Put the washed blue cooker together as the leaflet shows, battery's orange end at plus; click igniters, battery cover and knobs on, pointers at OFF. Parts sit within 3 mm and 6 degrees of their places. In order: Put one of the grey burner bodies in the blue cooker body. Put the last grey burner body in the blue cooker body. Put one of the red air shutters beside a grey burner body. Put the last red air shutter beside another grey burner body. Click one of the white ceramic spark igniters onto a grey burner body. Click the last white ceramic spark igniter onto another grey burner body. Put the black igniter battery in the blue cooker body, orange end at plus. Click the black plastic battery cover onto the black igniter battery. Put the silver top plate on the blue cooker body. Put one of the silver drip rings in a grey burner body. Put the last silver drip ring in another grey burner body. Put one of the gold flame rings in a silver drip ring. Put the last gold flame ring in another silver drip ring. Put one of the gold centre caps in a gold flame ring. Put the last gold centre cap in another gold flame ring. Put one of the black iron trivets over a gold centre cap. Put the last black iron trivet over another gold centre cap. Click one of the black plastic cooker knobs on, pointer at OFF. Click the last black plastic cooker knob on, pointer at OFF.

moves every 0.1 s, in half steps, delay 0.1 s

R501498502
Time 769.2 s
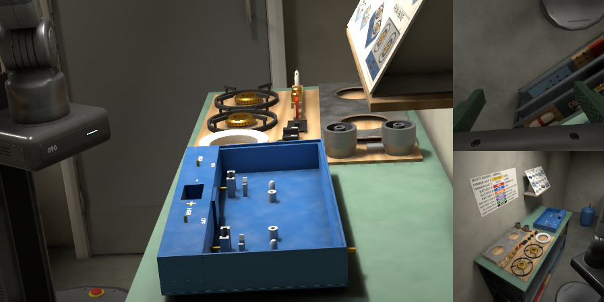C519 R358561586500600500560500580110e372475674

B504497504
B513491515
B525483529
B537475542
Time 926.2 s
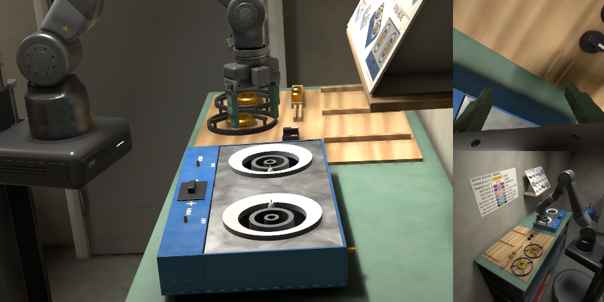C519 R501620635500600500588500548088e448488657

R485500613500528500500
R486500612502528499500
R486504612502528499500
R487506614503528501500
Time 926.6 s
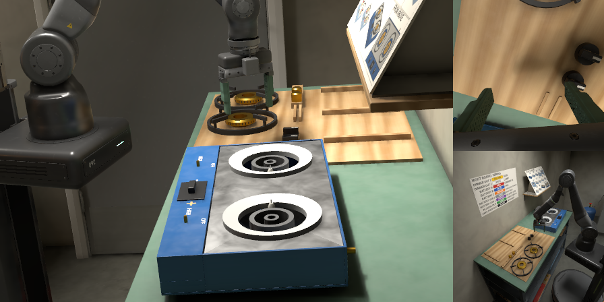C519 R499620659500600499596500529088e445487669

R485510614503528501500
R486514612502528499500
R487522609500528500500
R487528605500526500500
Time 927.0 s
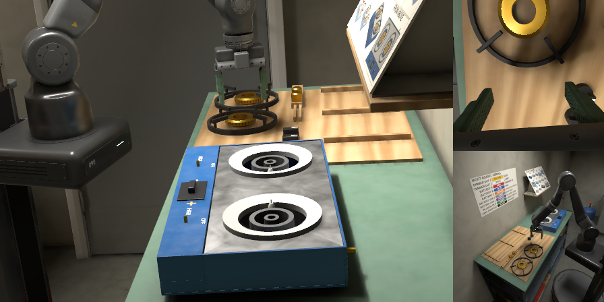C519 R496622684500600500600500509088e443487682

R490538588503522501500
R493544566503516501500
R495542540502510499500
R496532520
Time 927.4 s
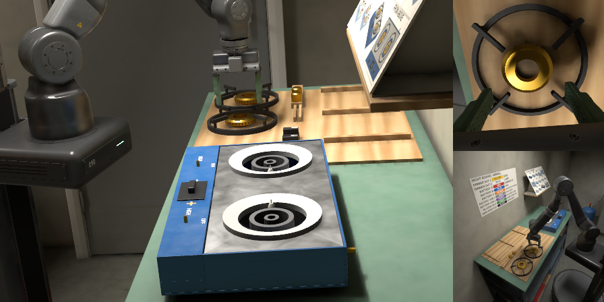C519 R494630703499600500600501492088e446492694

R498518505502502499500
hold
hold
hold
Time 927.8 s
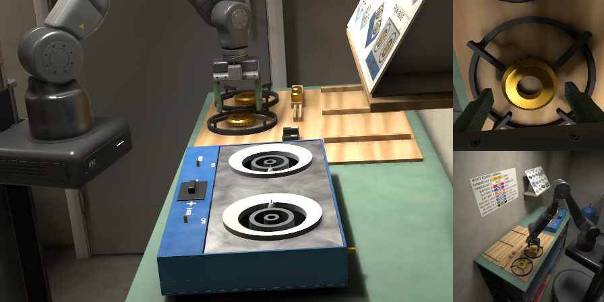C519 R494635705500600500600500490088e449495697

hold
hold
R498498496
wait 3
R499506498
R499516498
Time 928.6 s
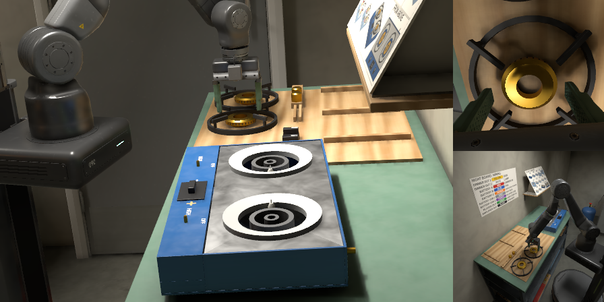C519 R494634705500600500600500490088e449495697

R499526498
R499532498
R499530498
R500520500
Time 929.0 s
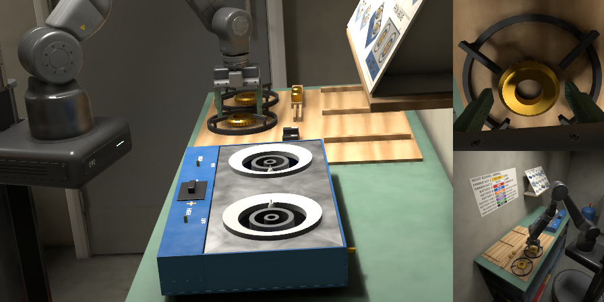C519 R494640705500600500600500490088e452498699

hold
R497502499
R497500499500500500460
R497500499500500500460
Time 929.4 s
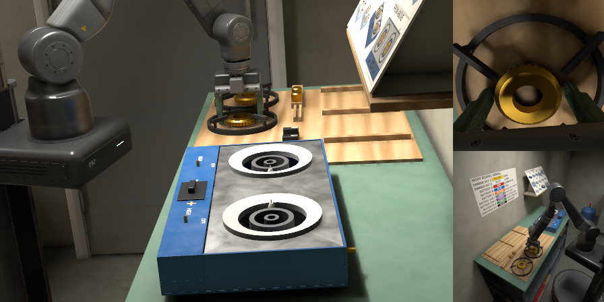C519 R494642705500600500600500490088e454500700

R499498498500500500460
hold
R499498498500500500460
R499498498500500500490
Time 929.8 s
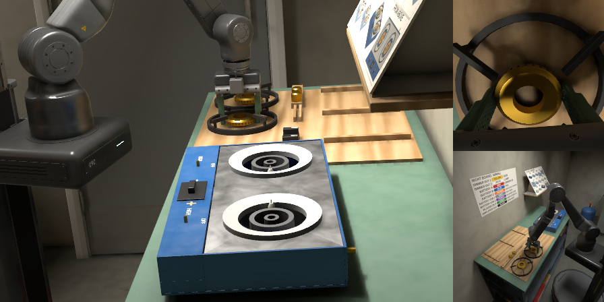C519 R494643705500600500600500490078e454501700

R497498499500500500490
R497498499500500500490
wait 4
R499488498
R501476497
R501460497
R499448498
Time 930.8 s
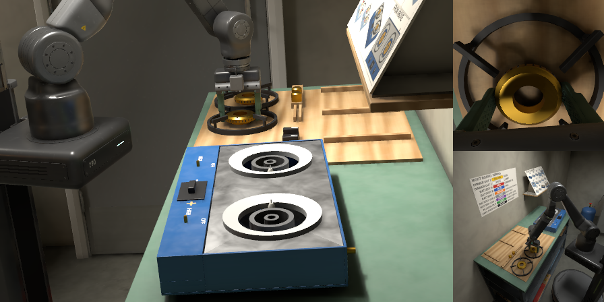C519 R494640705499600500600501490078e453499699

R498440492
R499442480
R500448455
R502452432
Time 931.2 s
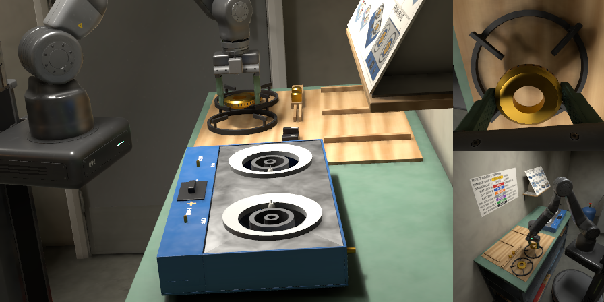C519 R494629702500600500600500490078e446492694

R503456411
R505464397
R503472389
R504478386499498498500
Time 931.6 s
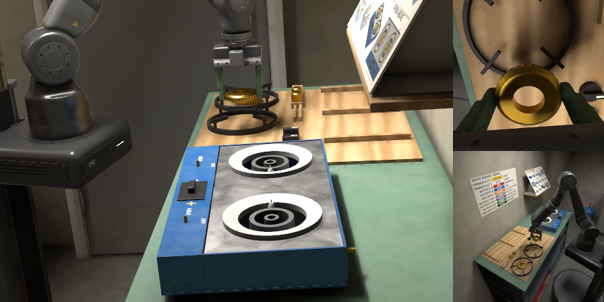C519 R495621683499600501600501490078e442487682

R504482386
R503484385
R503486385
R504488386498498501500
